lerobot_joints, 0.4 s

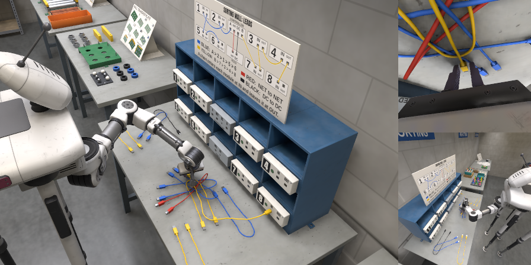R joints -51 94 105 118 -71 -97 -147, 684 52 19, 10 45 -89, -98 20 -1, 24. Torso joints 599. Base. Camera 153 -964 1173, 39 68 -62, 87 -50 0
{"j1.pos": -50.6, "j2.pos": 94.0, "j3.pos": 105.4, "j4.pos": 117.7, "j5.pos": -70.6, "j6.pos": -97.3, "j7.pos": -146.8, "grip.pos": 22, "t1.pos": 599.0, "forward.pos": 0.0, "left.pos": 0.0, "turn_left.pos": 0.0}

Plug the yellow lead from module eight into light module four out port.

{"j1.pos": -50.7, "j2.pos": 93.7, "j3.pos": 105.4, "j4.pos": 117.4, "j5.pos": -70.8, "j6.pos": -97.1, "j7.pos": -146.4, "grip.pos": 0, "t1.pos": 598.8, "forward.pos": 0.0, "left.pos": 0.0, "turn_left.pos": 0.0}
